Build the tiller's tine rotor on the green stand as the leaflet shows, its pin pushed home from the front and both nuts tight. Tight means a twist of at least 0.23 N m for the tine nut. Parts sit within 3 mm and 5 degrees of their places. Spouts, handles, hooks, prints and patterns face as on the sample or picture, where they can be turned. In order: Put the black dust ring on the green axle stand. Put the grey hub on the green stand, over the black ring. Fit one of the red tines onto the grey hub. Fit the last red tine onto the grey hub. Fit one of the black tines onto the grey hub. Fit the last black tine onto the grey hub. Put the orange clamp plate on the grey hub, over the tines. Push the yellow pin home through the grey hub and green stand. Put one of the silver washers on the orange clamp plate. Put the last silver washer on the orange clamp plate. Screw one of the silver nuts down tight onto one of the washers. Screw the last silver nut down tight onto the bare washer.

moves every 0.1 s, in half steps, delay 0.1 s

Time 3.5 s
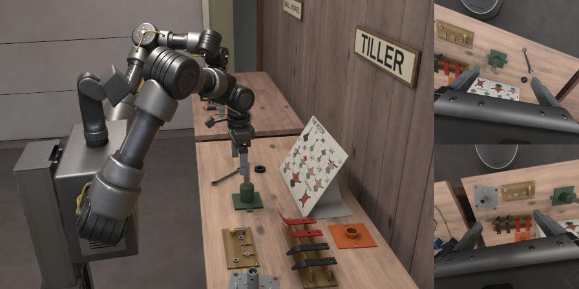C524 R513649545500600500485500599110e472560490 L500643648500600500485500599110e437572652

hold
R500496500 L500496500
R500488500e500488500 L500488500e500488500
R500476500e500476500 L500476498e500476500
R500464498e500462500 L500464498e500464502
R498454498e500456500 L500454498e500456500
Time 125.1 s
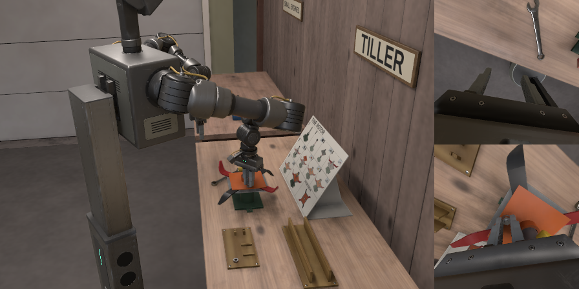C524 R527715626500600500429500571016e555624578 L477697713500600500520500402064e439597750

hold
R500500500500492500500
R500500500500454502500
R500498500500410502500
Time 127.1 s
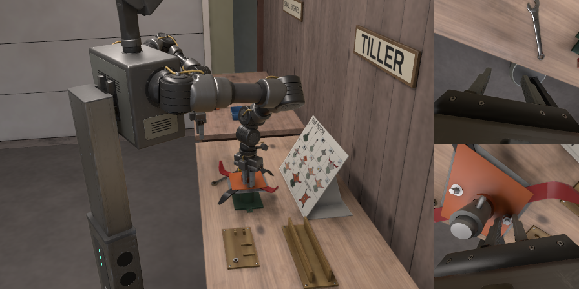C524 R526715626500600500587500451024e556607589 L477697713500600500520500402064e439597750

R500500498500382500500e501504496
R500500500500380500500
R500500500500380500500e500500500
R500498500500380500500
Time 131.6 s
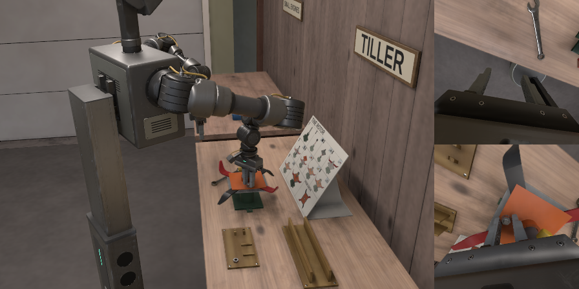C524 R526715626499600500428500569024e555622579 L477697713500600500520500402064e439597750

R500498500500386500500e505474513
R500498502500380500500
R500498500500380500500
R500500500500382500500
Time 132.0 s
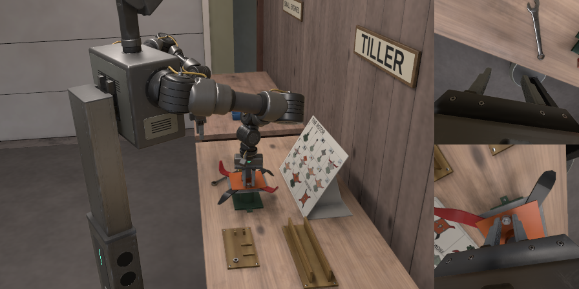C524 R526715626500600500400500499024e556618581 L477697713500600500520500402064e439597750

R500500498500382500500e501478514
R500500500500382500500
R500500500500380500500e501472516
R500500500500380500500
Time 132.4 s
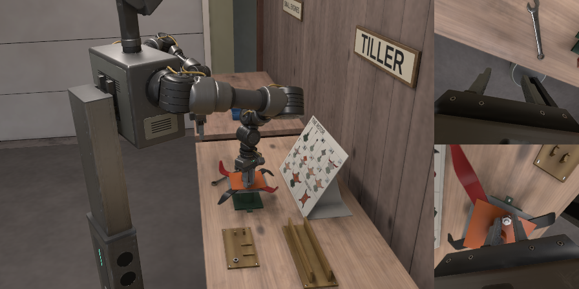C524 R526715626500600499434500425024e556614584 L477697713500600500520500402064e439597750

R500498500500380500500
R498498500500380502500e499476515
R500500498500380502500
R500500500500380500500
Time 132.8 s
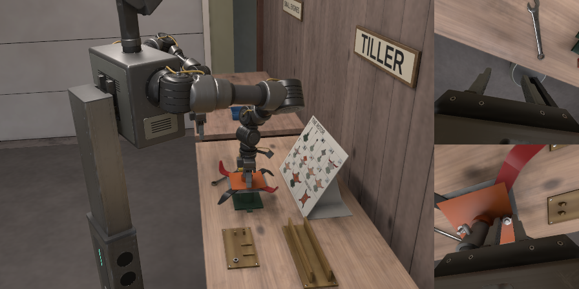C524 R526715626500600500522500403024e556608588 L477697713500600500520500402064e439597750

R500500500502382500500e500494502
R500498500502382500500
R502500498500380500500e503504493
R500500500500380500500 L500498500
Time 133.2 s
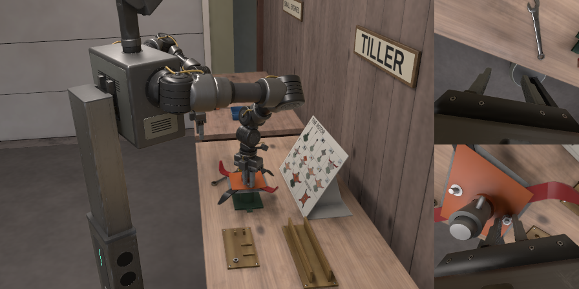C524 R526715626500600500582500442024e556607588 L477697713500600500520500402064e439597750

R500502500500382500500e500506498
R500498500500380500500e502498498
R500500500500382500500
R500500500500380500500e502500498
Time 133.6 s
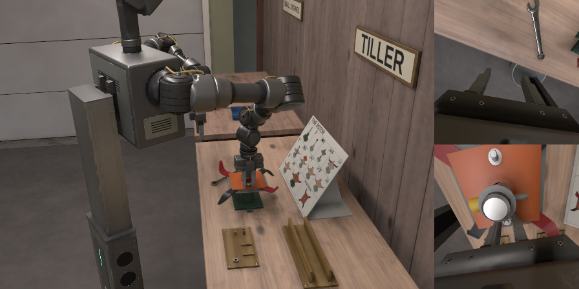C524 R526715626500600500598500522024e556607588 L477697713500600500520500402064e439597750

R500500500500380500500
R498500498500384500500e501510494
R500498500500404500500
R500500498500430500483
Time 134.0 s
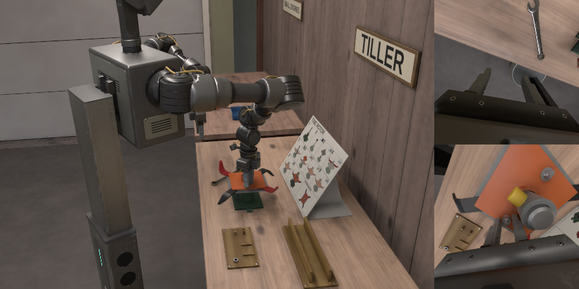C524 R526715626500600500551500586024e556607589 L477697713500600500520500402064e439597750

R500500502500460500500
R500500500
hold
hold
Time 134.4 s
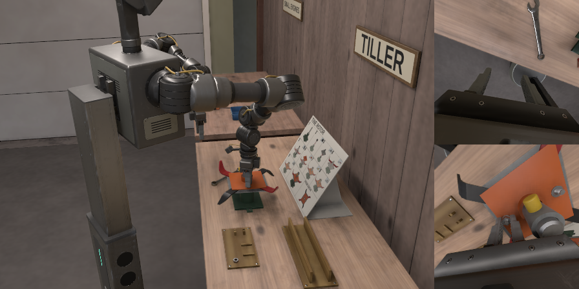C524 R526715626500600500528500596017e556607589 L477697713500600500520500402064e439597750

hold
R500500500500548500500
R500500500500594500500
R500500500500618500500
R500500500500620500500
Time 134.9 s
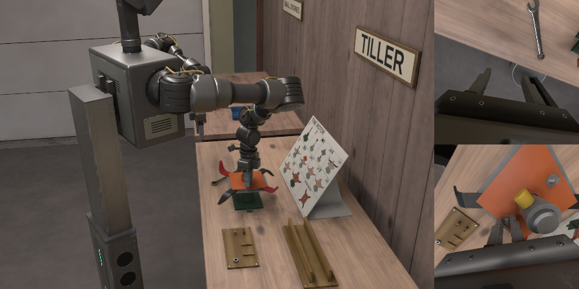C524 R526715626500600500556500583016e556609587 L477697713500600500520500402064e439597750

R500500500500620500500
R500500500500618500500
R500500500500618500500
R500500500500620500500e500518488
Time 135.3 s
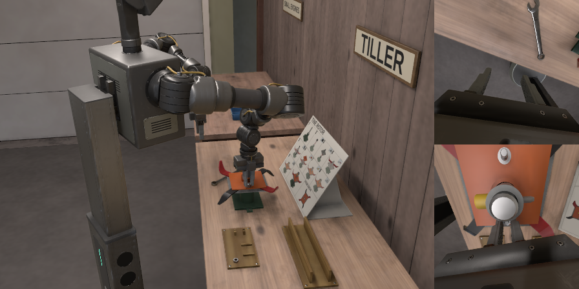C524 R526715626500600500599500514016e556614584 L477697713500600500520500402064e439597750

R500500500500620500500
R500500500500620500500
R500500500500620500500
R500500500500620500500
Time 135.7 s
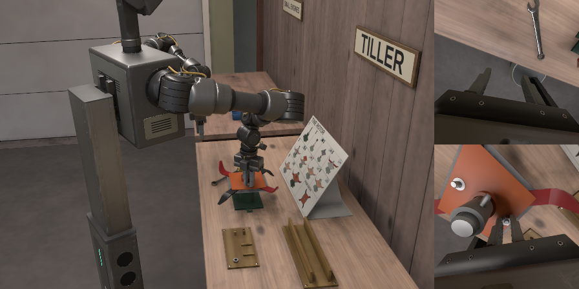C524 R527715626500600500569500428016e556620580 L477697713500600500520500402064e439597750

R500500500500618500500e496516493
R498500500500618500500e499498504
R498500500500620500500
R498500500498618500500e500500502
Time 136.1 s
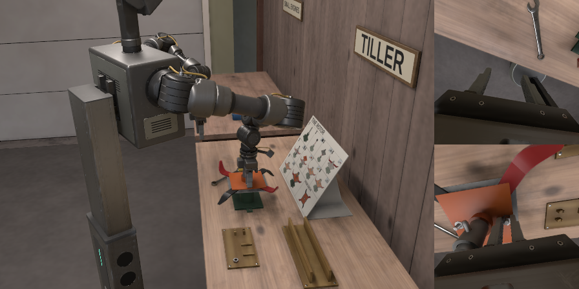C524 R527715626500600500503500400016e556621579 L477697713500600500520500402064e439597750

R498500500498618500500e501494506
R498500500500620500500
R498500500500620500500e499506496
R500500500500620500500e500496502
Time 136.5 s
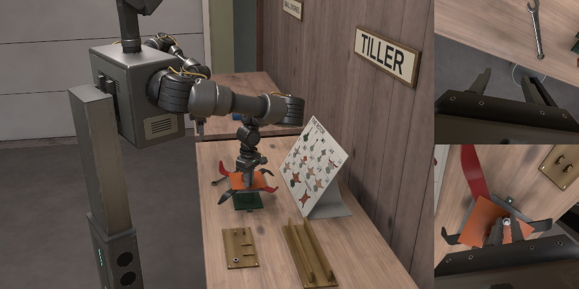C524 R527715626500600500428500430016e556621579 L477697713500600500520500402064e439597750

R500500502500620500500
R500500502500618500500e500498502
R500500502500618500500e500496502
R500500502500614500500
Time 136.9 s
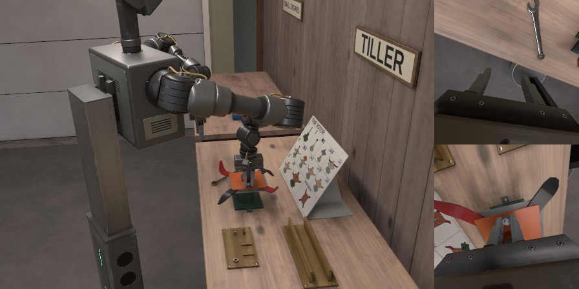C524 R526716626500600500402500518016e556621580 L477697713500600500520500402064e439597750

R500500502500596500500
R500500502500572500510
R500500502500540500508
hold
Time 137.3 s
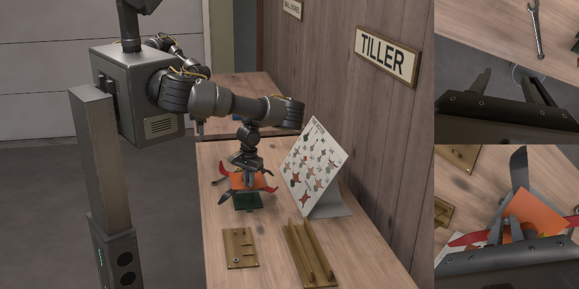C524 R526716626500600500427500568016e555623578 L477697713500600500520500402064e439597750

R500500498500502500500
R500500498500492500500e503492504
R500500498500450500500
R500498500500406500500
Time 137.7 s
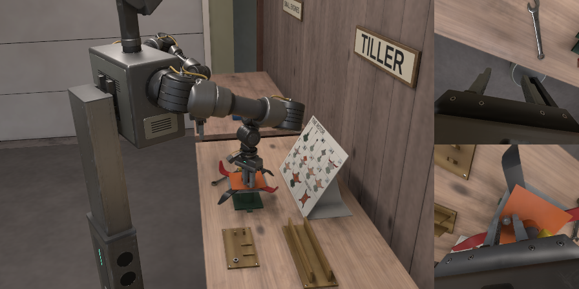C524 R526716626500600500430500572024e555623578 L477697713500600500520500402064e439597750

R500500500500380500500
R500500500500374500500e503474514
R500500500500372500500
R500498500500374500500
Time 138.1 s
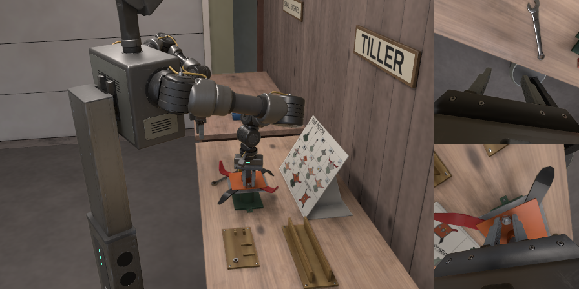C524 R526716626500600500400500505024e556619580 L477697713500600500520500402064e439597750

R500500500500374500500
R500500500500376500500e501476516
R500500500500374500500
R500500498500372500500e501472516
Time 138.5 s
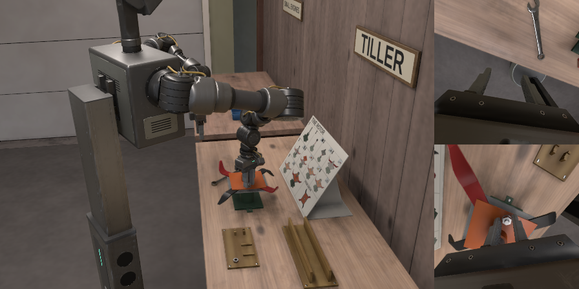C524 R527716626500600500433500426024e556615583 L477697713500600500520500402064e439597750

R500498500500374500500
R500498500500374500500
R498500500500376500500e498474519
R500500498500374502500e500484508
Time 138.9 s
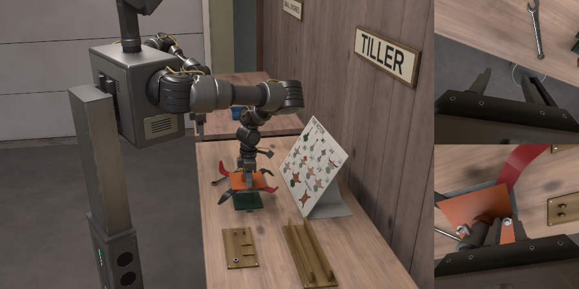C524 R526715626500600500515500401024e556610587 L477697713500600500520500402064e439597750

R500500500500374500500
R500500500502374500500e501504496
R500500500502372500500e503502493
R502500498500378500500
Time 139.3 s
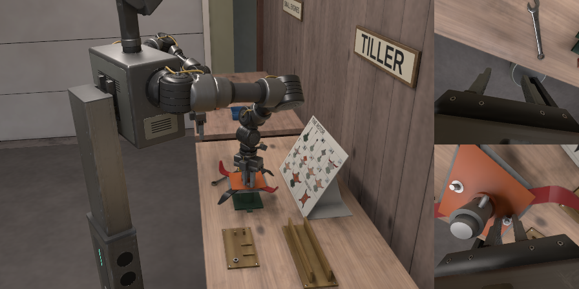C524 R526716626500600500586500449024e556607589 L477697713500600500520500402064e439597750

R500498500500398500500e501504496
R500500500500426500483
R500500500500460500500
R500500500500484500500
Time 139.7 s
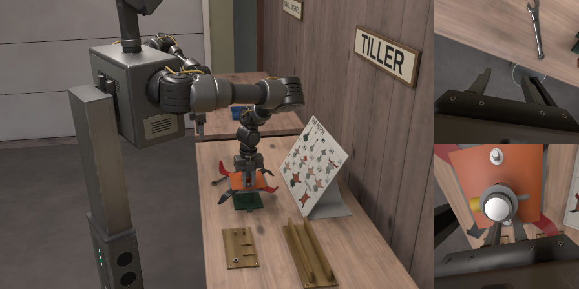C524 R526716626500600500597500522018e556608588 L477697713500600500520500402064e439597750

hold
R500500500500508500500
R500500500500548500500
R500500500500590500500
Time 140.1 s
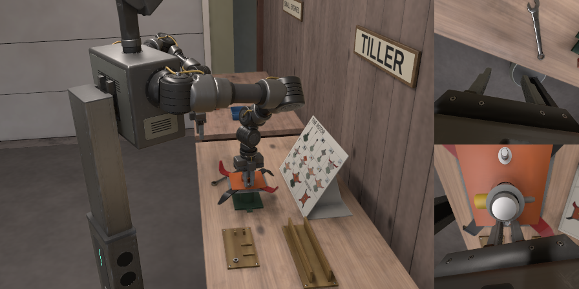C524 R526716626500600500597500524016e556608588 L477697713500600500520500402064e439597750

R500500500500612500500
R500500500500616500500
R500500500500616500500
R500500500500618500500e500520488
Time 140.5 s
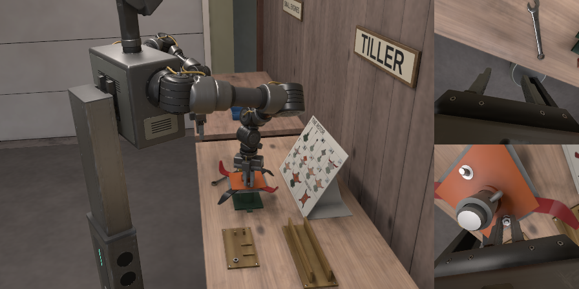C524 R527716626500600500585500447016e556614584 L477697713500600500520500402064e439597750

R500500500500618500500
R500500500500618500500
R498500500500620500500
R498500500500616500500
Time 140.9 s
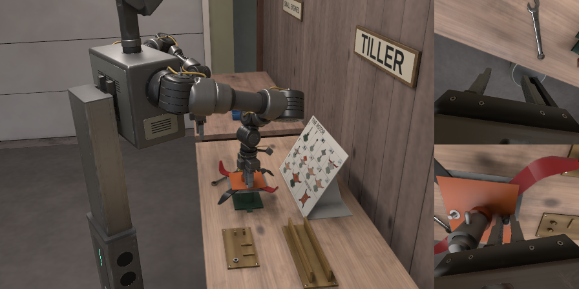C524 R527716626500600500518500402016e556619581 L477697713500600500520500402064e439597750

R498500500500594500500e497514495
R498500500500570500500
R498500500500538500500
R498500500500514500500
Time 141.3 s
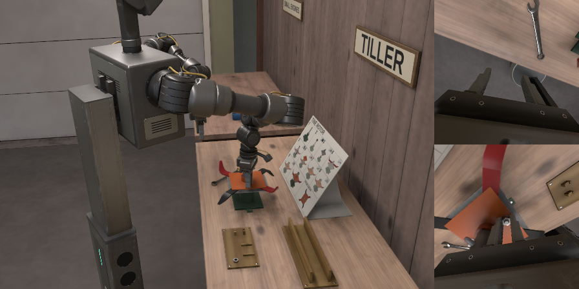C524 R527716626500600500458500409016e556621580 L477697713500600500520500402064e439597750

hold
hold
R500500500500524500500
R502500502500550500500
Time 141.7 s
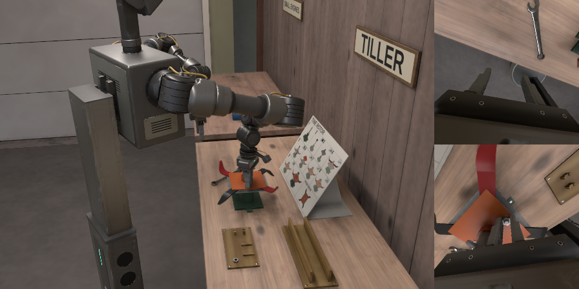C524 R527716626500600500455500410016e556621580 L477697713500600500520500402064e439597750

R502500502500568500500e499506496
R504500501500570500500e503488504
R504500501500568500500
R504500501500562500500
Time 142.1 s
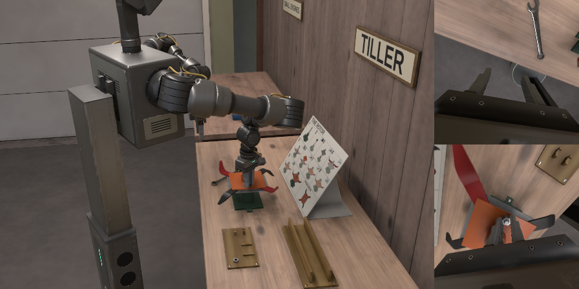C524 R527716626500600500420500439016e556621580 L477697713500600500520500402064e439597750

R506500501500552500500
R506500501500542500500
R506500501500526500500
hold
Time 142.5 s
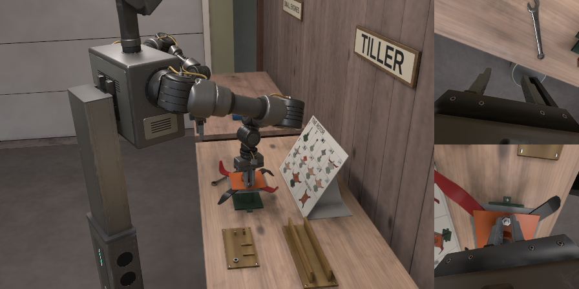C524 R526716626499600499405499468016e555623579 L477697713500600500520500402064e439597750

hold
R504500501500500500500
R502498502502494500500e502492502
hold
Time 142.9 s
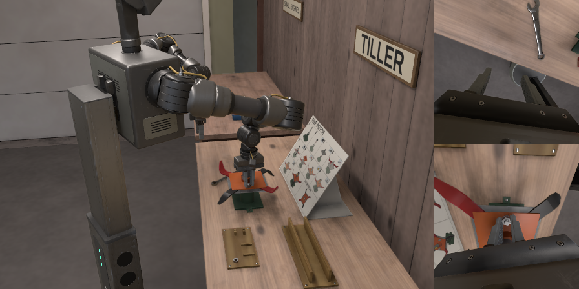C524 R526716626499600500405499468016e556622579 L477697713500600500520500402064e439597750

hold
hold
R500498500500500498510
R502498500500500498508
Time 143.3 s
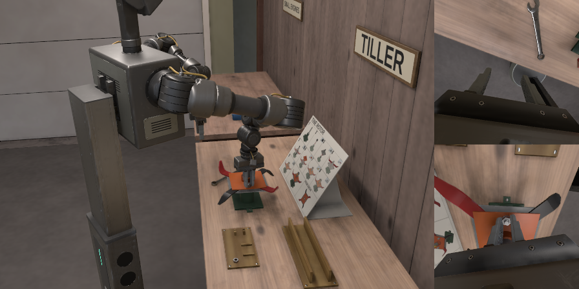C524 R527716626499600500406499467016e556622579 L477697713500600500520500402064e439597750

hold
R500500500
R500498500
R500482500e506476507
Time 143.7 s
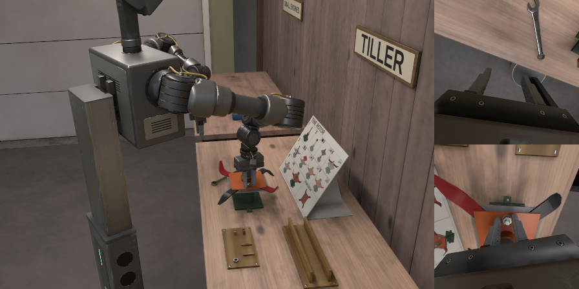C524 R527716626500600500406500467024e556622579 L477697713500600500520500402064e439597750

R499464494e511456506
R491460465e517456484
R483470428500500502503
R478490394
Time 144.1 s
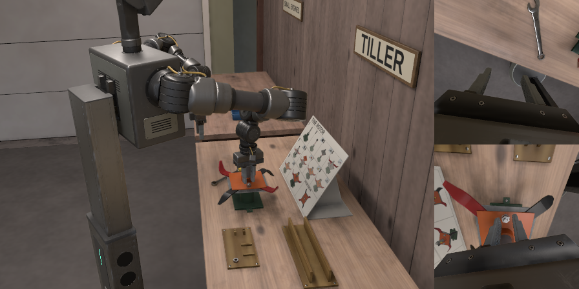C524 R526709622500600500406500467024e558615579 L477697714500600500520500402064e439597750

R474510375
R473524369500502500500
R471530369
R472532371498502500500
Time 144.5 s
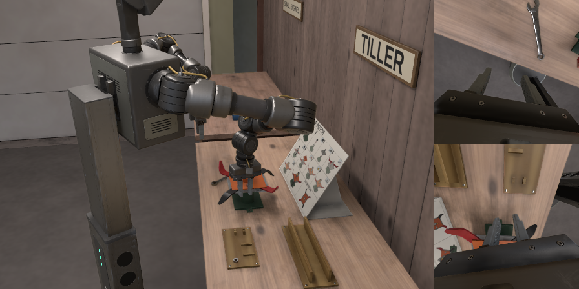C524 R520711597500600501405500468027e560617560 L477697713500600500520500402064e439597750

R472532373498502500500e485526378
R472534371e475522366
R472534371500502500500e461516351
R472540371e446510336
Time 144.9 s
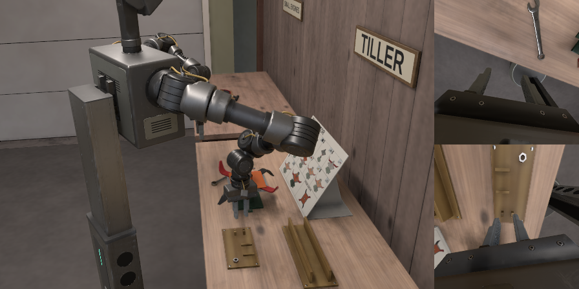C524 R513719568500600500405500469027e554624528 L477697713500600500520500402064e439597750

R473544377e433500340
R476548393500502500500
R483550416
R492548449
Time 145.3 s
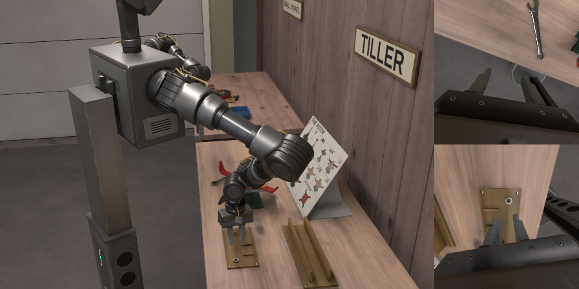C524 R508728547500600500404500471027e544624505 L477697713500600500520500402064e439597750

R498542478
R499526496
hold
hold
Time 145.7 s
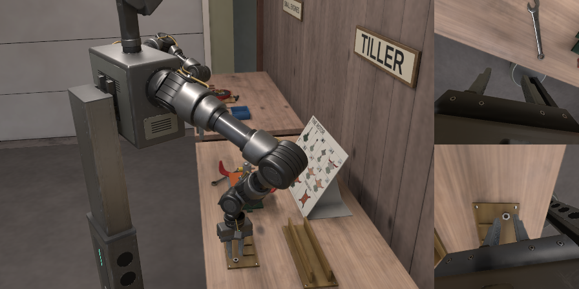C524 R508735542500600500404500470027e538626499 L477697713500600500520500402064e439597750

hold
R500514502500496500500
R503526504500494500500
R503532504
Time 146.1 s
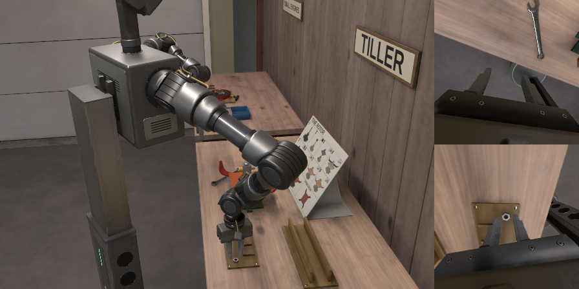C524 R508737543500600500405500468027e538628500 L477697713500600500520500402064e439597750

R502526500
hold
R498504500
R498500500
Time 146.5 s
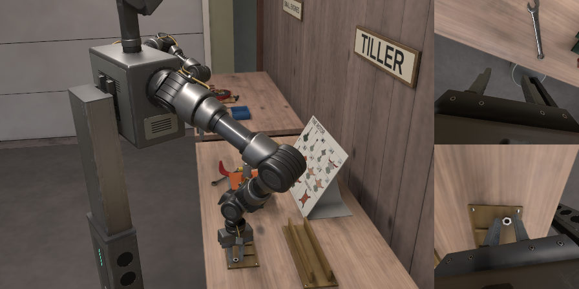C524 R508741543500600500405500468027e538630501 L477697713500600500520500402064e439597750

R500500500500500500480
R500500500
hold
hold
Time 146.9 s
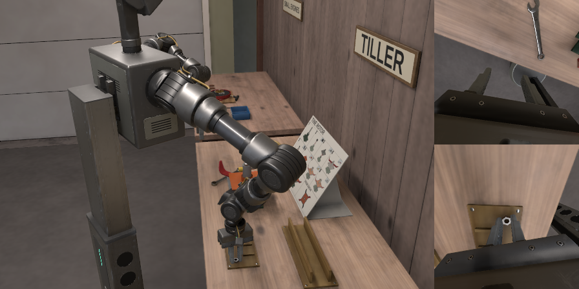C524 R508741543500600500405500468017e538630501 L477697713500600500520500402064e439597750

hold
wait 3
R500480502
R502460510500496500500
R504444532500482500500e524478518
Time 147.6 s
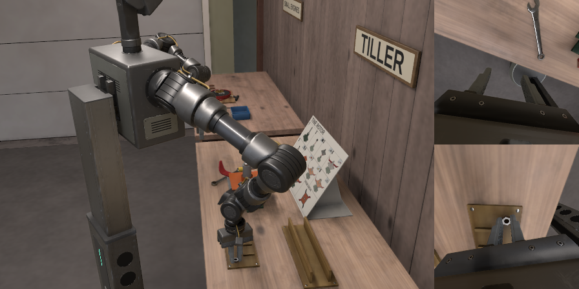C524 R508740543500600500405500468016e538629500 L477697713500600500520500402064e439597750

R508436558500466500500e541486551
R511436582500448500500e557494588
R513438595500434500500
R516444599498426498500
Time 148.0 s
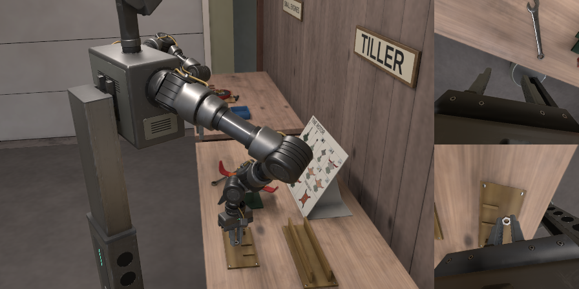C524 R509727553500600501414500448016e545626508 L477697713500600500520500402064e439597750

R516448599498420498500
R513456593498418498500
R512458589500418500500
R511460585500418500500e523468610
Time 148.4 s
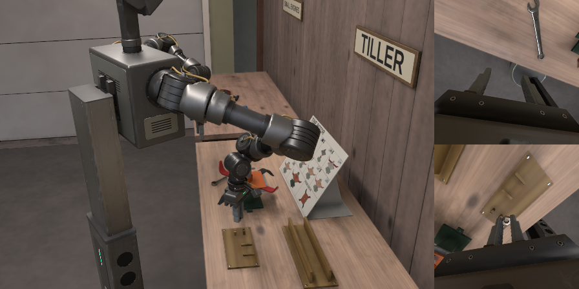C524 R513717573500600500454500411016e556624535 L477697713500600500520500402064e439597750

R511460585500416500500e517462605
R511462583500416500500
R511462583500416500500e508452590
R511462583500416500500e505438593
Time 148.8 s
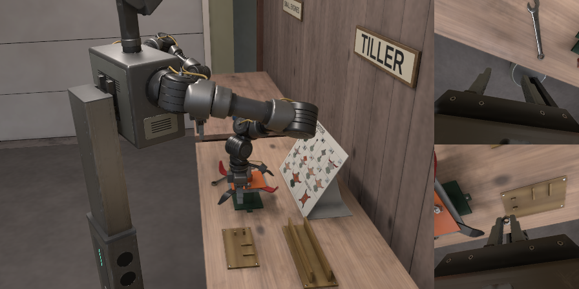C524 R515709590500600500511500401016e560617556 L477697713500600500520500402064e439597750

R511460582500416500500
R511460582500418500500
R511462582500416500500
R511462583500416500500
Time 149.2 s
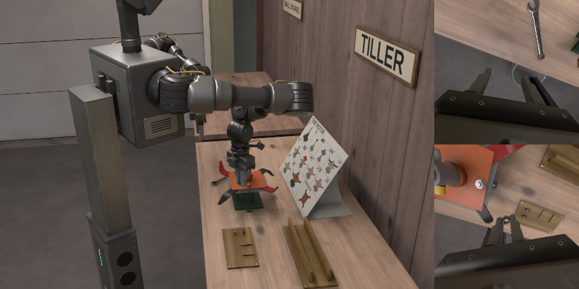C524 R518701607500600500565500424016e561606573 L477697713500600500520500402064e439597750

R513462583502416500500
R512460587502418500500e483452559
R513464591500418500500
R514472599500418500500
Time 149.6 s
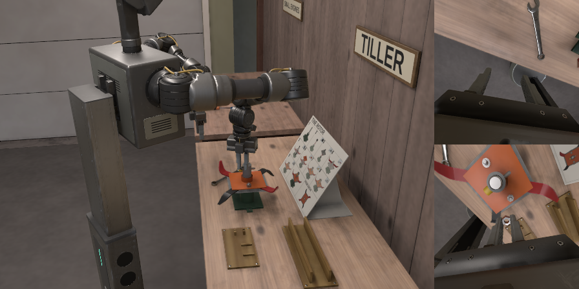C524 R521692627500600500598500480016e557595589 L477697713500600500520500402064e439597750

R513490602500422500500
R514524597502426500500
R514558587502430500500
R510582559502446500500
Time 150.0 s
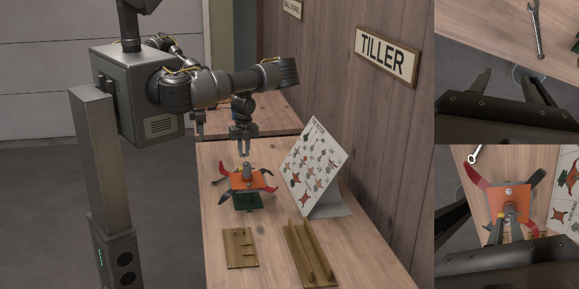C524 R524693647500600500594500533016e551596602 L477697713500600500520500402064e439597750

R504588532500462500500
R502574510500480500500
R500554500
R502528498
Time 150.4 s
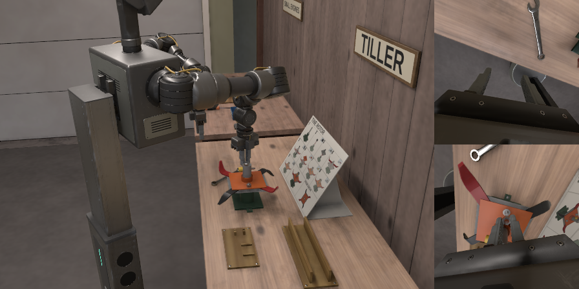C524 R525707653500600499584501554016e547605607 L477697714500600500520500402064e439597750

hold
hold
R498500498
hold
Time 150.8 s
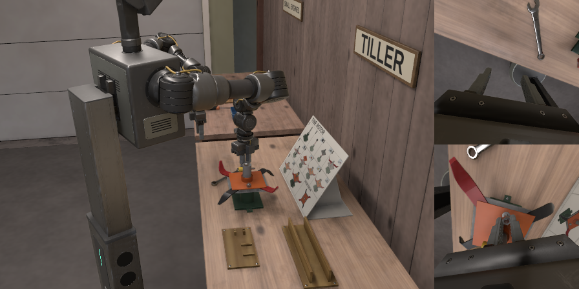C524 R525711653500600500584500554016e546607607 L477697713500600500520500402064e439597750

R500506498
R500514498
R500520498
R500520498
